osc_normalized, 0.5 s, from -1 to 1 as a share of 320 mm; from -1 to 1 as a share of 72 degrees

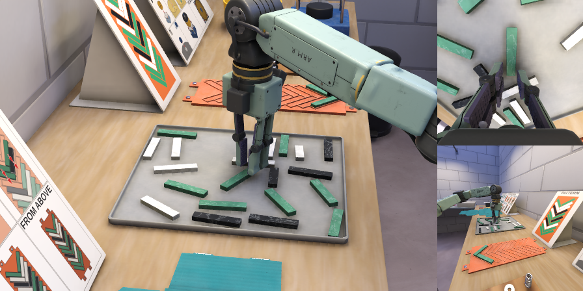R 661 101 37, 0 0 -100, 87 -50 0, 21. Base. Camera 564 1111 586, 13 -88 -46, -99 -15 1

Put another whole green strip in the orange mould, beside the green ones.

[0.000, -0.001, -0.030, 0.007, -0.001, -0.006, 0.64, 0.000, 0.000, 0.000]
